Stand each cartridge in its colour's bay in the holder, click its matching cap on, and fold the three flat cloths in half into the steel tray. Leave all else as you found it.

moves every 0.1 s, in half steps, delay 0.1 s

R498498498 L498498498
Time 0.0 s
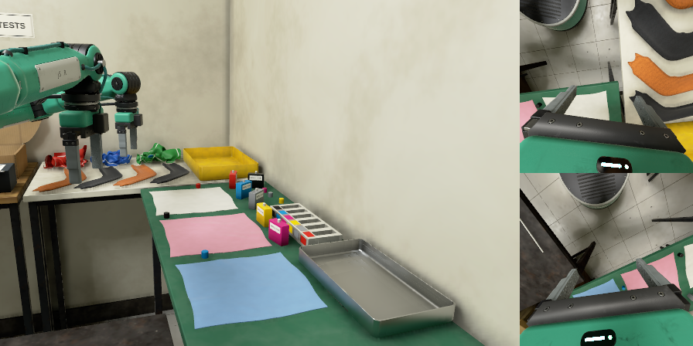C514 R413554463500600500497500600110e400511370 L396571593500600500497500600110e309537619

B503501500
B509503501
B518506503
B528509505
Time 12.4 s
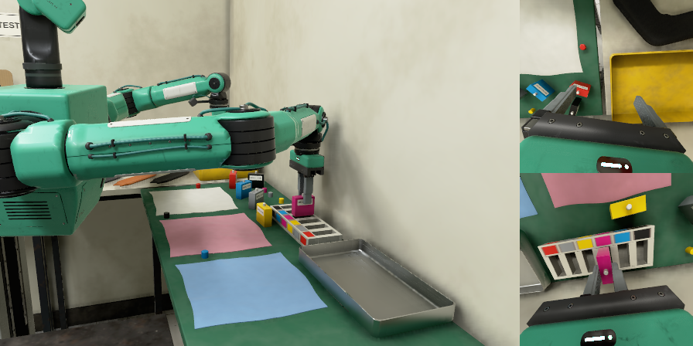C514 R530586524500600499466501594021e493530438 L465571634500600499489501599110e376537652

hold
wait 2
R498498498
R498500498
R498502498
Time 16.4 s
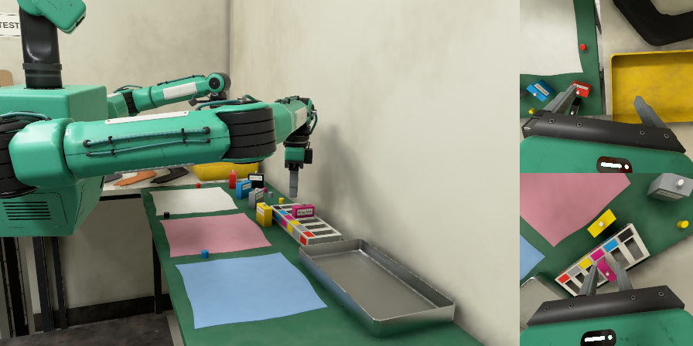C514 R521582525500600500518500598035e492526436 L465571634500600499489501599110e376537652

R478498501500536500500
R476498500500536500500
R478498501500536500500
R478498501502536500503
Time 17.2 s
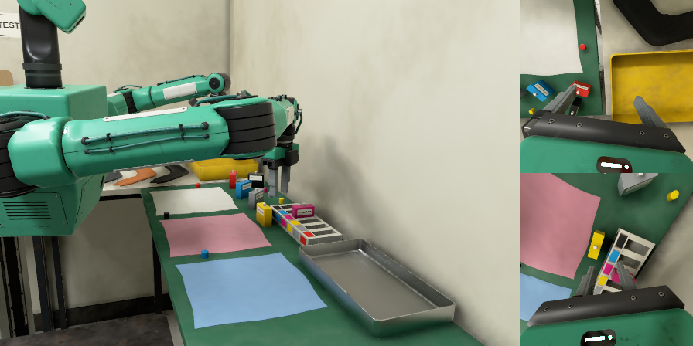C514 R512582527500600500567500574039e492523434 L465571633500600499489501599110e376537652

R478496501500536500500
R478500501500536500500
R478506501500536500500
R478512501500534500503
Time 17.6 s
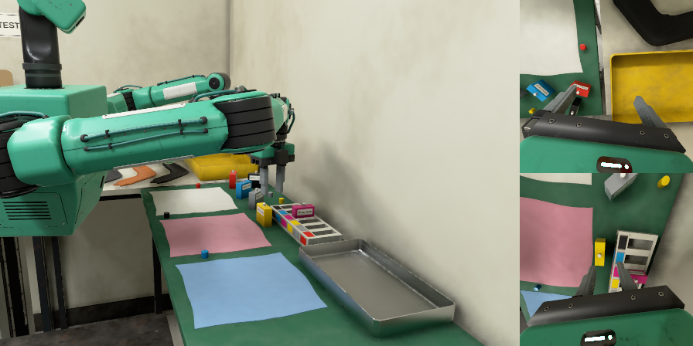C514 R507582527500600500585500553039e492522434 L465571633500600499489501599110e376537652

R482526499500524500500
R490538498500514500500
R494542499
R496538499
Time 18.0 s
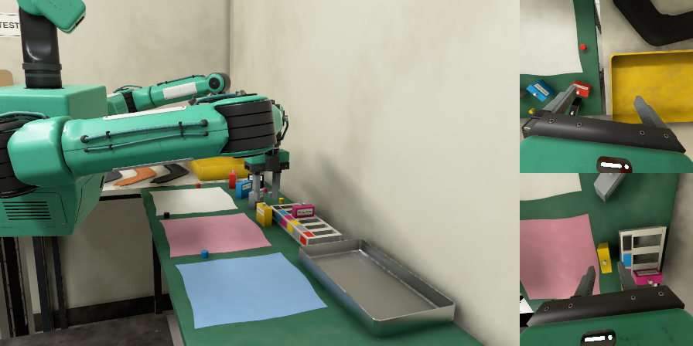C514 R504590527500600500592500538042e493526435 L465571633500600499489501599110e376537652

R498528498e501514504
R498518498e500504502
R498506498e500502502
R498500498
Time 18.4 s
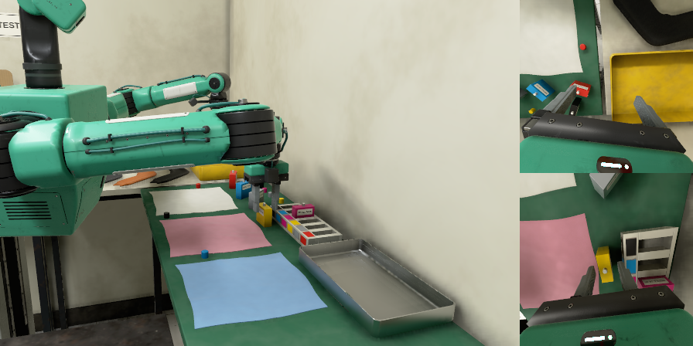C514 R504595527500600500592500539042e493527435 L465571633500600499489501599110e376537652

hold
hold
R498498498500500500495
hold
hold
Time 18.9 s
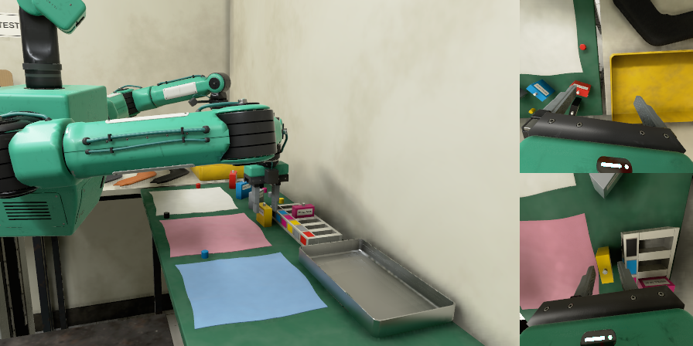C514 R504595527500600500592500539037e493527435 L465571634500600499489501599110e376537652

R498498498500500500495
hold
R498498498500500500495
hold
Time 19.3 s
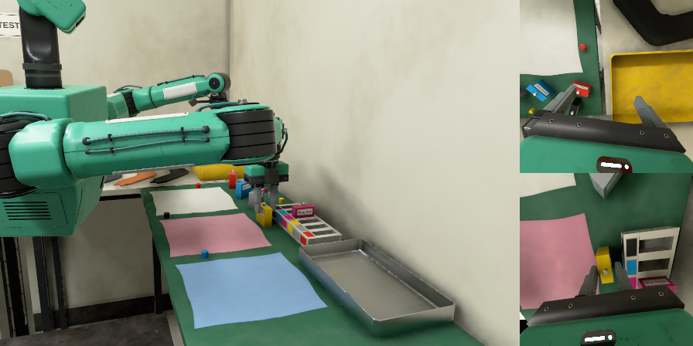C514 R504595527500600500592501539027e493527435 L465571634500600499489501599110e376537652

R498498498502500498495
hold
R498498498500500500495
hold
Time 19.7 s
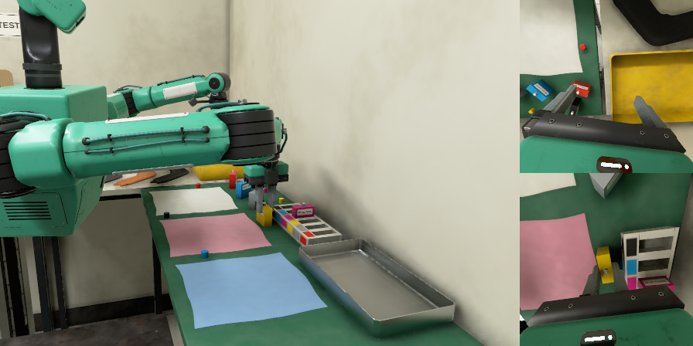C514 R504595527500600500592500539022e493527435 L465571633500600499489501599110e376537652

hold
hold
R498498500500500500495
hold
hold
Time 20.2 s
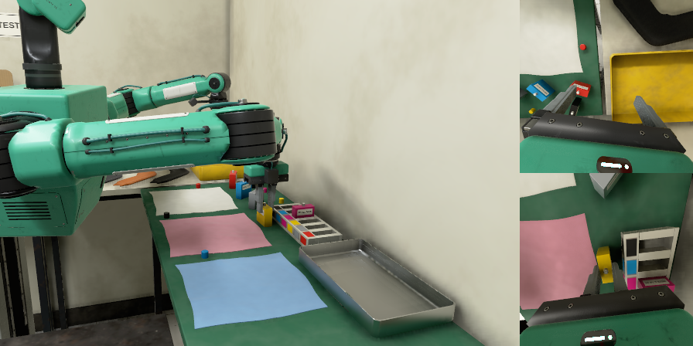C514 R504595528500600500592500539021e493527435 L465571634500600499489501599110e376537652

hold
R498488498
R498474498
R498450498
R500434498
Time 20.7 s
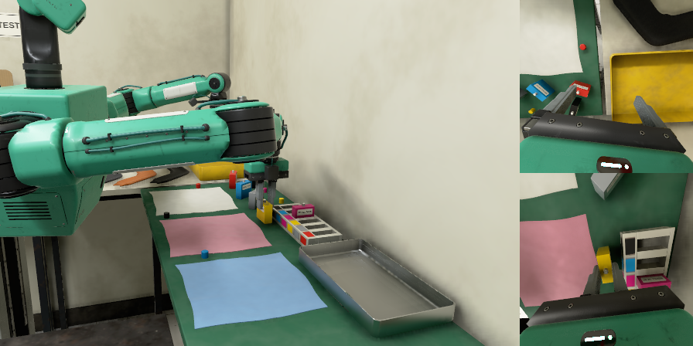C514 R504589527500600500592500539021e492525435 L465571634500600499489501599110e376537652

R503428494500494500500
R507432493500484500500
R516454490500474500500e496480497
R522476487500468500500
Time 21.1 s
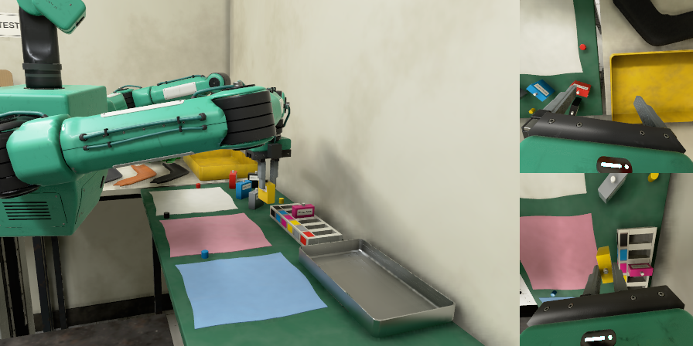C514 R506576526500600500587500549021e492519434 L465571634500600499489501599110e376537652

R524490486500464500500
R522496487500462500500
R522498487500464500500
R524498486500464500500
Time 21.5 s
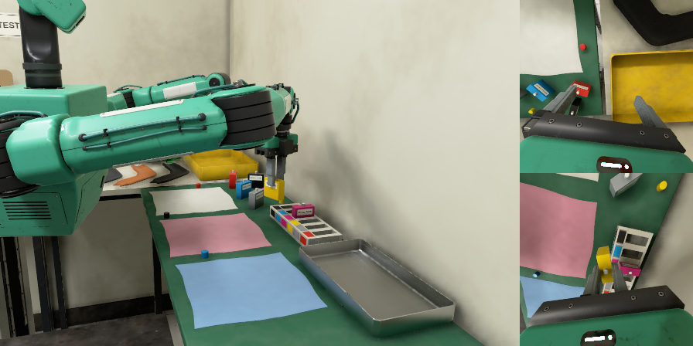C514 R512575524500600500571500571021e492520432 L465571634500600499489501599110e376537652

R524498486500464498500
R522498487500464498500
R522498487500462500500e500502500
R522498487500462500500
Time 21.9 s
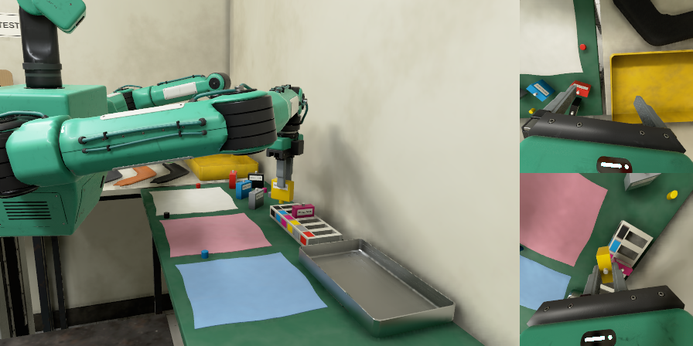C514 R517575521500600500548500588021e492521431 L465571633500600499489501599110e376537652

R524498488500464500500
R524498488500464500500
R524498488500464500500
R522498485500464498500
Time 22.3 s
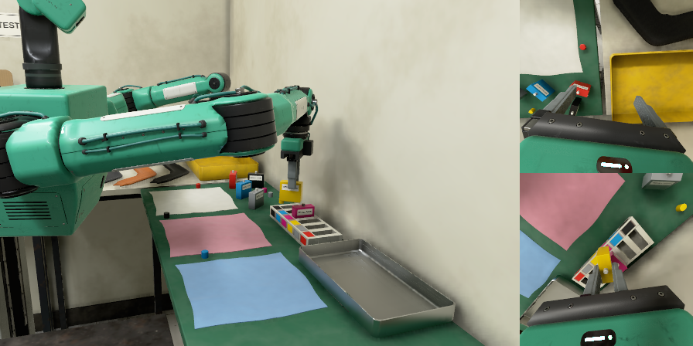C514 R524575519500600500519500598021e492523430 L465571634500600499489501599110e376537652

R522498485500462498500
R522498485500462500500
R522498487500464500500
R524498488500464500500e499502504
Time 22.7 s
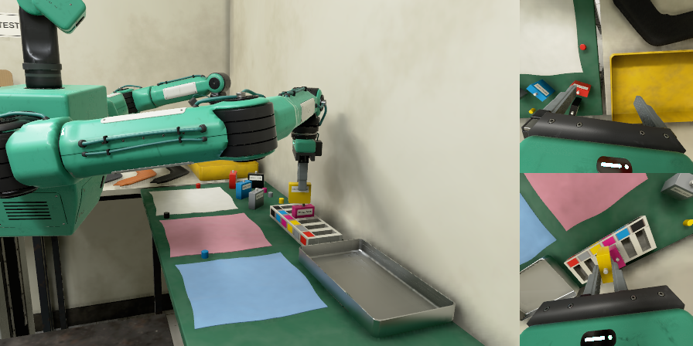C514 R528575517500600500494500600021e493524430 L465571633500600499489501599110e376537652

R522500487500464500500e499502504
R522506487500466500500e501506506
R516520490500474498500
R507534493500486498500
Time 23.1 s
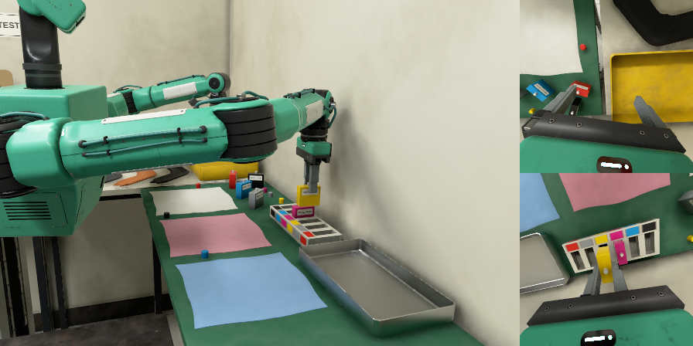C514 R533577515500600500470500595021e493525430 L465571634500600499489501599110e376537652

R501538496500494500500
R498534498
R498524498
R498516498
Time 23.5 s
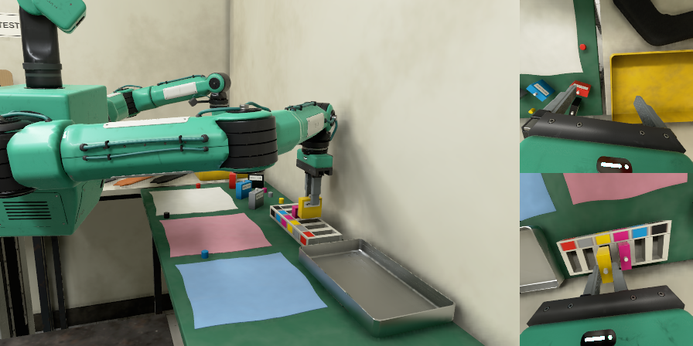C514 R534585515500600500467500594021e493530429 L465571634500600499489501599110e376537652

R498506498
hold
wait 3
R500498500
hold
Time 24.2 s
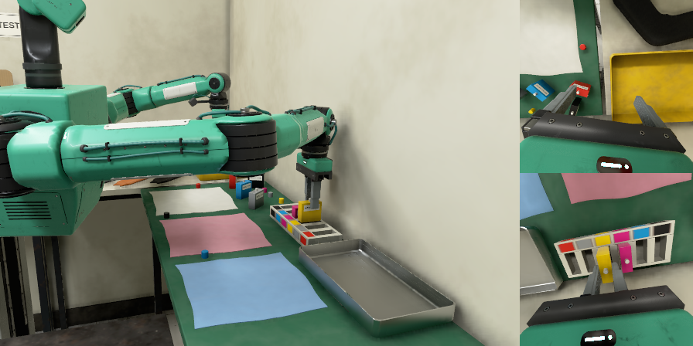C514 R534586515500600500467500594021e493531429 L465571633500600499489501599110e376537652

hold
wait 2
R498500498
R498502500
R498506500
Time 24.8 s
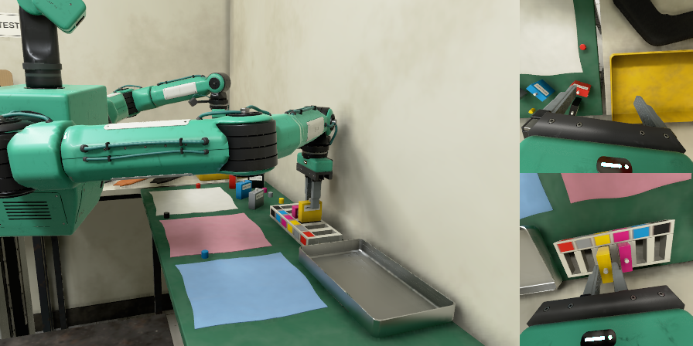C514 R534586515500600500467500594021e493531430 L465571633500600499489501599110e376537652

R498508498
R498510498
R498512498
R496514497
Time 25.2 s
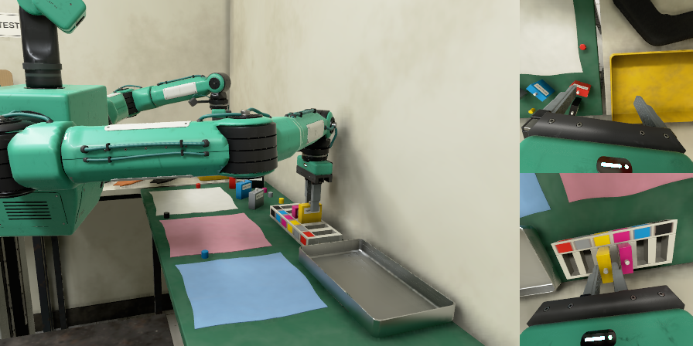C514 R534589515500600500467500594021e493532430 L465571633500600499489501599110e376537652

R496514497
R498514498
R498510498
R498504498
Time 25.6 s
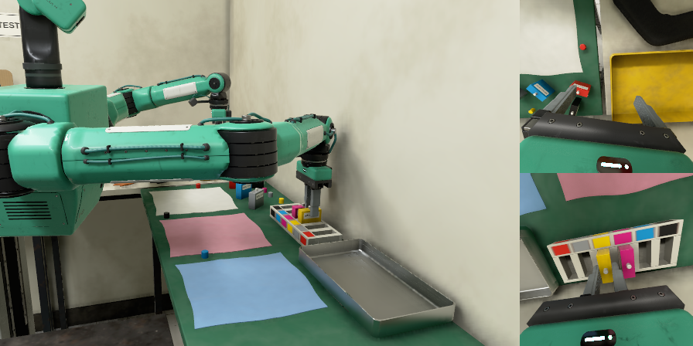C514 R534592515500600500467500594021e494534430 L465571633500600499489501599110e376537652

hold
hold
R498500498500500500510
R498500498500500500507
hold
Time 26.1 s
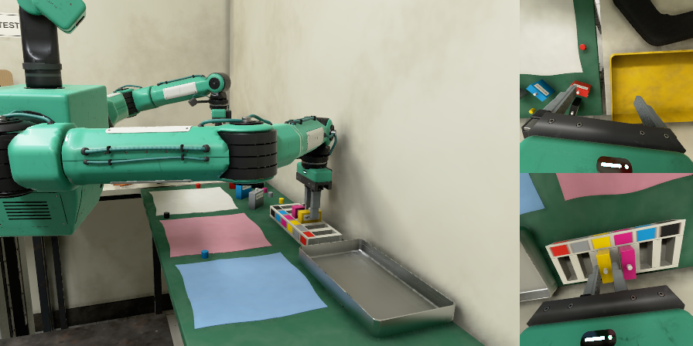C514 R534593515500600500467500594028e494534430 L465571634500600499489501599110e376537652

hold
hold
hold
R498492498 L501498496500496500500
R498484498e499486506 L503500492500488500492
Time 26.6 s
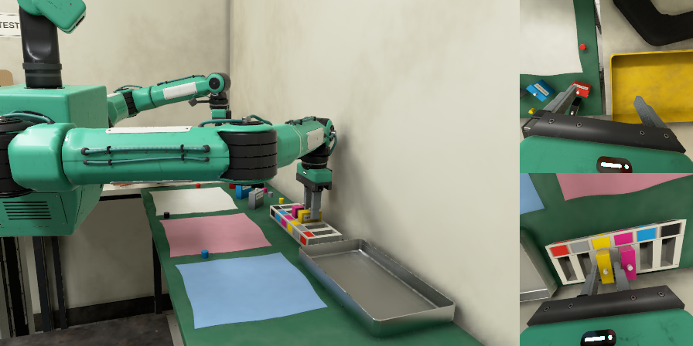C514 R534592515500600500467500594028e494534430 L465571633500600499487501599110e376537652

R498472498 L504502488500478500500
R498462500 L506504487500472500489
R496456499 L509504483500468500500
R495458495 L509504483502466500493
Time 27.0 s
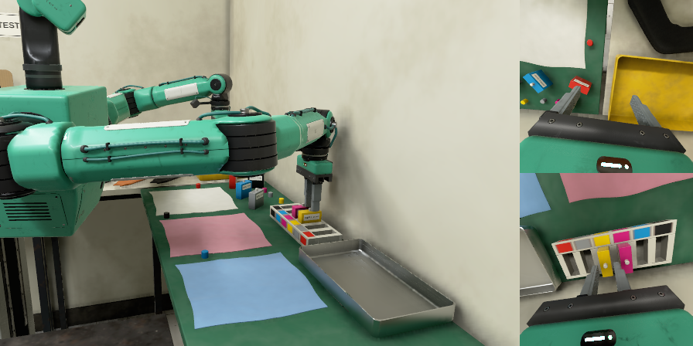C514 R534584515500600500467500594028e493530430 L467573630500600499465501594088e378536652

R480464485 L509504483502464500500
R461470476 L509504483500464498494
R447482466 L509504481500464498500
R437492460e496492445 L509504483500464500493
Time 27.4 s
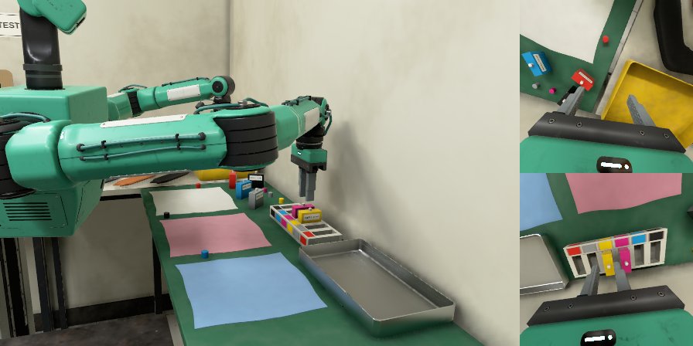C514 R527579510501600500467500594028e493527422 L469574628500600500444500583082e381536652

R434498457e494492445 L511504483500466500500
R434500457500500502503 L511506483500466500494
R434502457 L509506483500464500500
R434498457 L509504483500464500493
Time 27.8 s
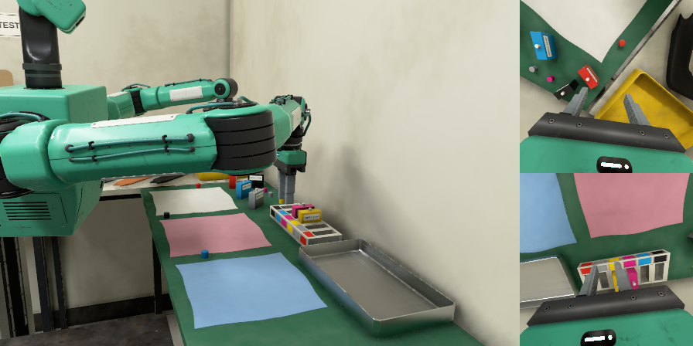C514 R513579501500600500467500594031e491526410 L472576624500600500424500564069e384535652

R432498457 L509504483500466500500
R431498459e489494456 L509504483500466498493
R433498459 L511504483500464498500
R434498457 L509506483502464500494
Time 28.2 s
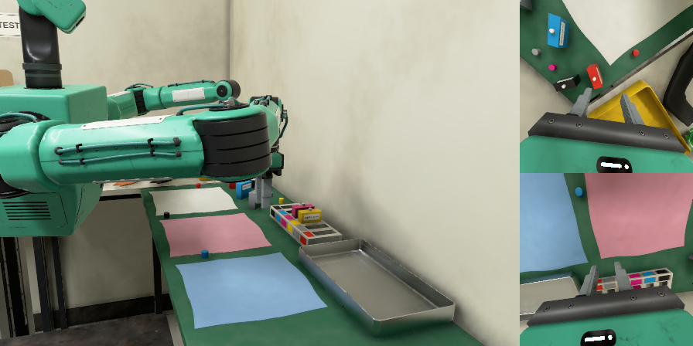C514 R499579493500600500467500594031e489524399 L474577621500600500409500542055e387534652

R434500457 L509506483502466500500
R434500457500498500503 L509506483500466500493
R434498457 L509510483500464500500e514492498
R433498459 L509514483500466500500
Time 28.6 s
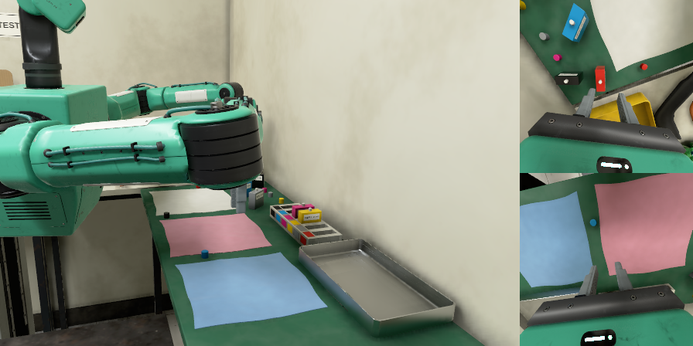C514 R484579483501600500466500594034e485525390 L477579618499600500401499516042e390533651

R435498460500500502500 L508522487500474498500
R441500463e485494467 L503530492500484498500
R456500471 L501526496500492500500
R470498481 L499516496500498500497
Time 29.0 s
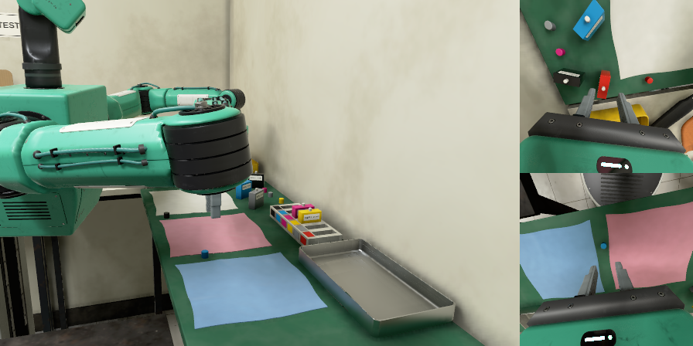C514 R473579476501600500466500594034e482524383 L478585616500600500400500502042e391533651

R485498490
hold
hold
hold
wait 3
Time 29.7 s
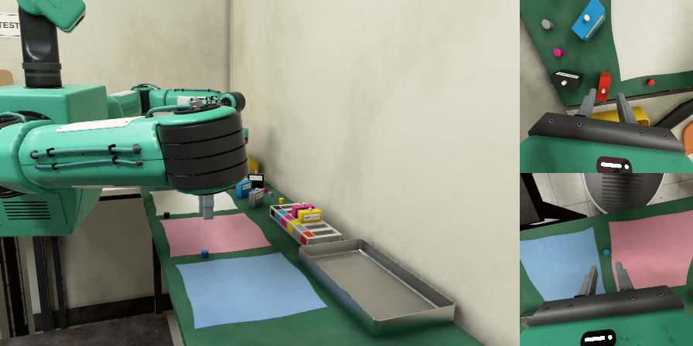C514 R471579475500600500466500594034e481524382 L478586616500600500400500502039e392534651

hold
L498496498
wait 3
L501502496
L503508496
L505518495500502500500
L507524495
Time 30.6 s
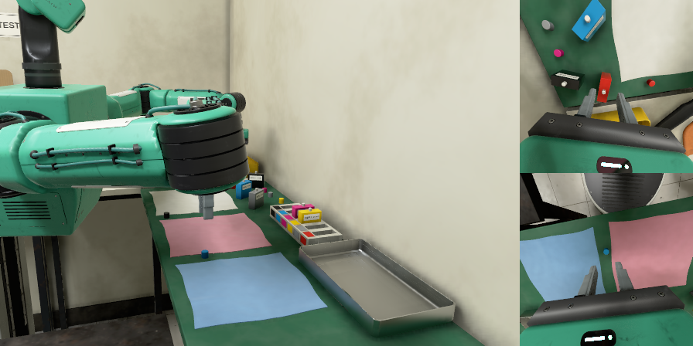C514 R471579475500600500466500594034e481524382 L478588616500600500400500502039e393534651

L505528497
L500528498
L498520498
L498510498
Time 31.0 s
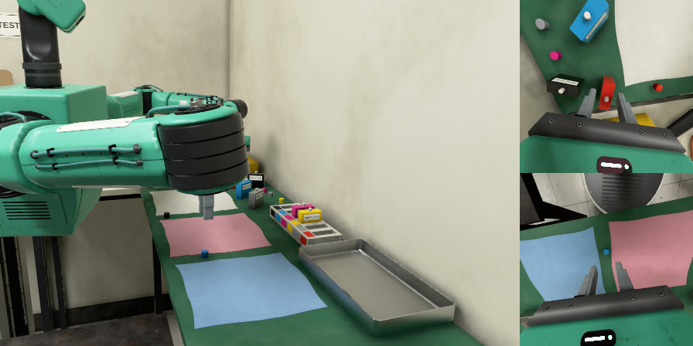C514 R471579475500600500466500594034e481524382 L479594615500600500400500503039e393535651

L498504498
hold
hold
hold
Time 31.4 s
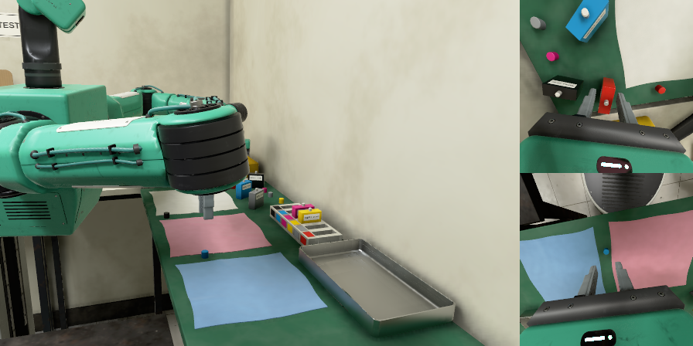C514 R471579475500600500466500594034e481524382 L479595615500600500400500503039e393535651

L498496498500500500495
hold
hold
L500498498500500500495
hold
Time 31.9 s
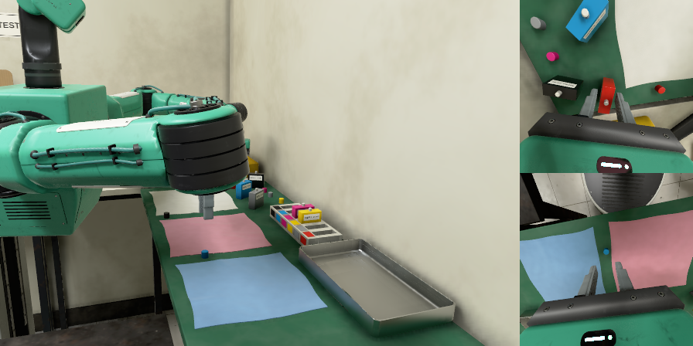C514 R471579475500600500466500594034e481524382 L479595615500600500400500503029e394535651

L498498500500500498495
hold
L498496498500500500495
hold
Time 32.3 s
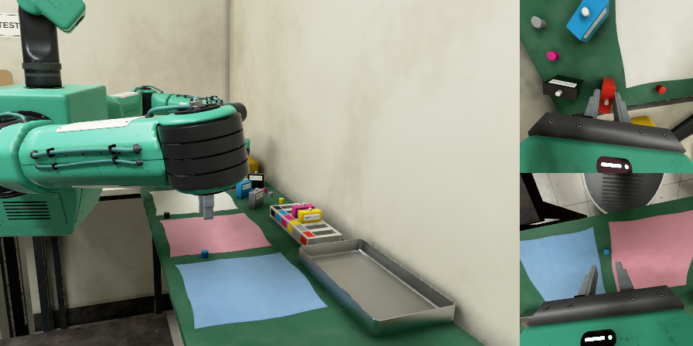C514 R471579475500600500466500594034e481524382 L479595615500600500400500503022e393535651

L498498498500500500495
hold
hold
hold
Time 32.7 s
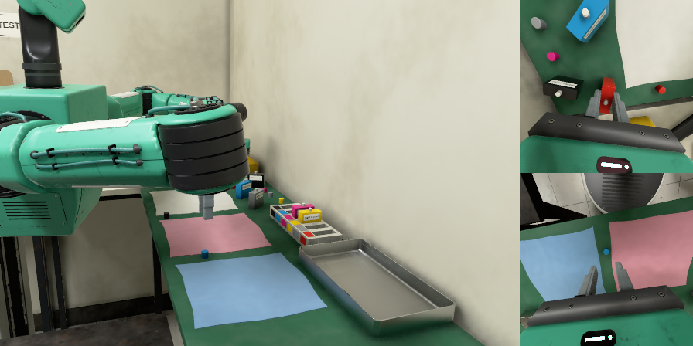C514 R471579475500600500466500594034e481524382 L479595615500600500400500503021e393535651

hold
L498486498
L498472498
L498450498
L498432498
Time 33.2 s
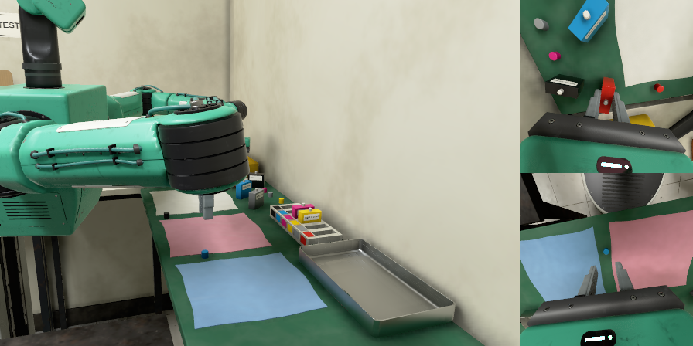C514 R471579475500600500466500594034e481524382 L479591615500600500400500503021e393534651

L501422496
L503424490500504500500
L516444462502512500500e542474490
L531466432502518500500e567470484
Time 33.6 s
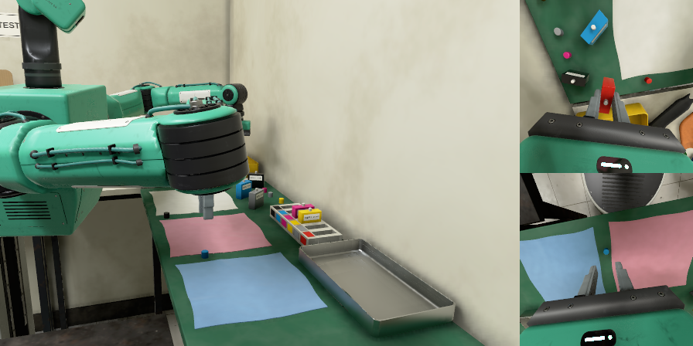C514 R471579475500600500466500594034e481524382 L480576614500600499400501505021e397531650

L541482415500524500500e578474480
L544494410500526500500e583476474
L542498409500526500500
L543498407500526500500
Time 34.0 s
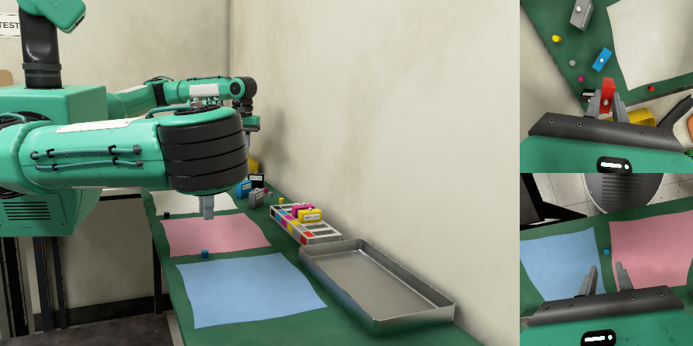C514 R471579475500600500466500594034e481524382 L490573595500600500403500523021e414525645

L543498407498526500500
L544496408498526500500
L544498410500526498500e583484450
L544498410500526498500e581486446
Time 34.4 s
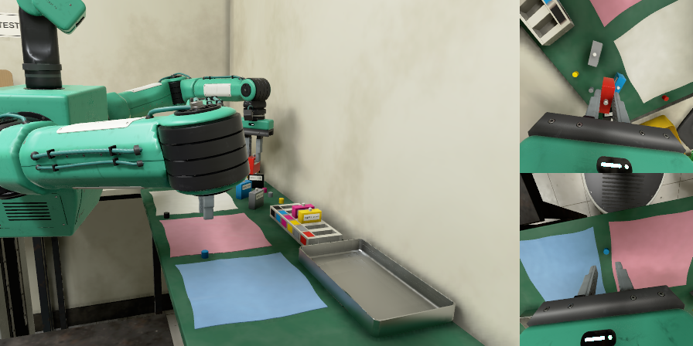C514 R471579475500600500466500594034e481524382 L500573575499600500409499542021e432522635

L543496407500526500500e578490443
L543498407500526500500e576490437
L544498410500526498500e573492432
L544498410498526498500e569498430
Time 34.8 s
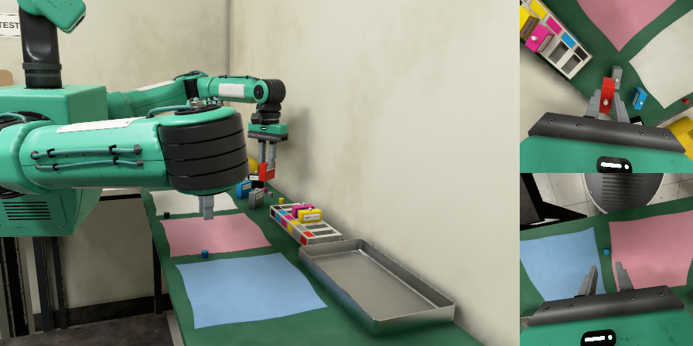C514 R471579475500600500466500594034e481523382 L510573555499600500419499559021e449520622

L544498410498526500500e566498425
L544496410500526500500
L544496410500526498500
L542498409500526498500
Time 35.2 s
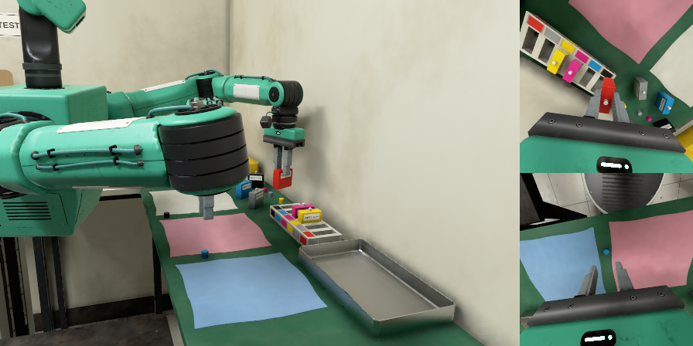C514 R471579475500600500466500594034e481524382 L521573533499600500434500575021e462519605

L542498409500528500500
L544498408498528500500e544500408
L544498410498526498500
L544498410500526498500
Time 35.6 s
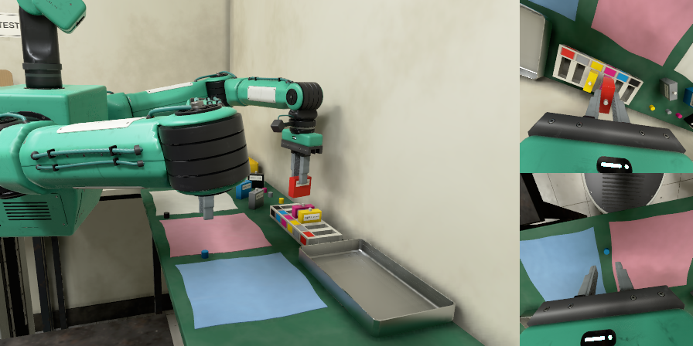C514 R471579475500600500466500594034e481523382 L530573516499600500449500586021e472519585

L542500411500524498500
L539506419500522498500
L526522449500516498500
L512538477498508498500e508520471
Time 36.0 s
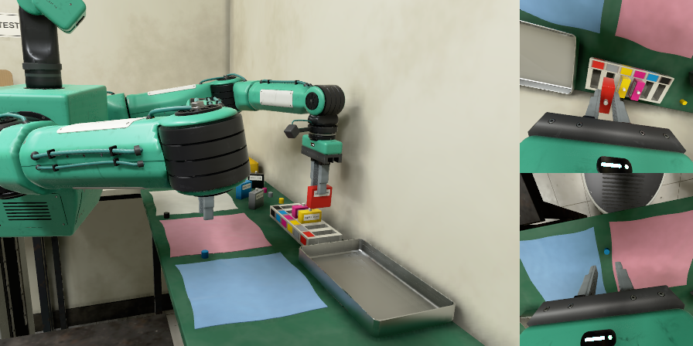C514 R471579474500600500466500594034e481524382 L539574497499600500465499594021e478523566

L503544496
L499538504
L497528504500500500500
L498518502
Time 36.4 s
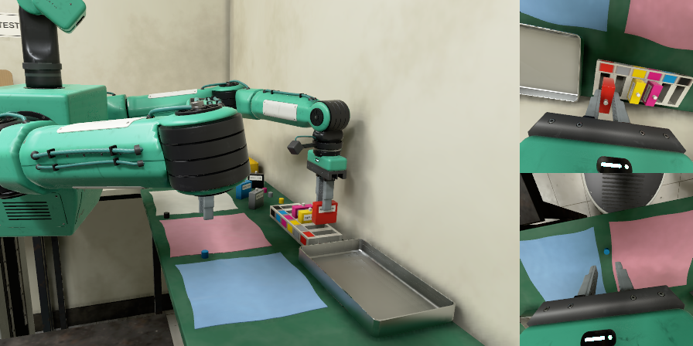C514 R471579474500600500466500594034e481523382 L540584496500600500467500594021e478527566

hold
L498500502
hold
hold
hold
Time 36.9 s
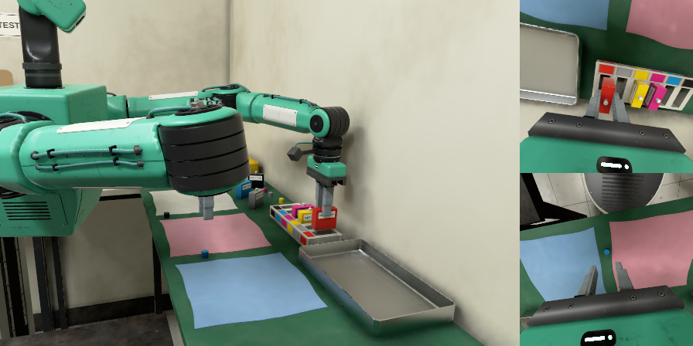C514 R471579474500600500466500594034e481523382 L540585496500600500467500594021e478527566

hold
L497498506
hold
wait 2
L498498498
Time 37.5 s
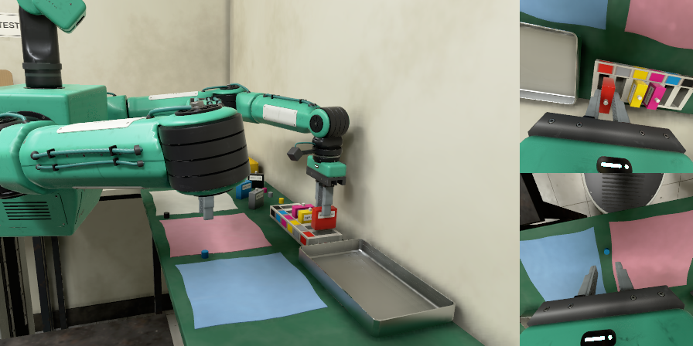C514 R471579474500600500466500594034e481523382 L540586496500600500467500594021e478527566

L499500496498500500500
L499502494496498499500
L497502493496498499500
L497500493
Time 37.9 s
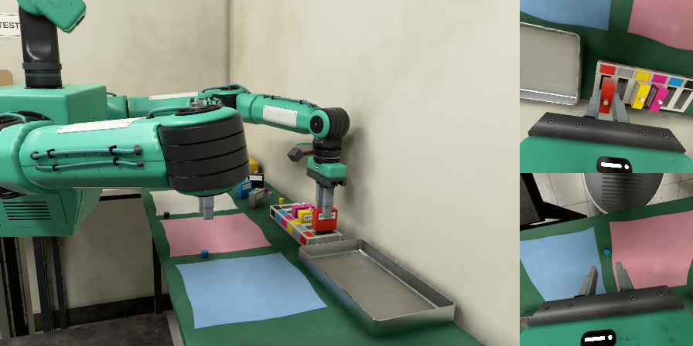C514 R471579474500600500466500594034e481523382 L540586495500600498466502594021e478528566

L499500496498500500500
L498500498
hold
hold
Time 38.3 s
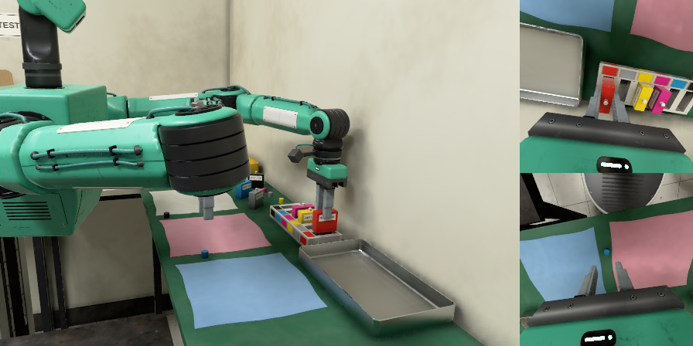C514 R471579474500600500466500594034e481523382 L540587494500600497466503594021e479529566

hold
L498500502
L498502502
L498506502
L498508502
L498510502
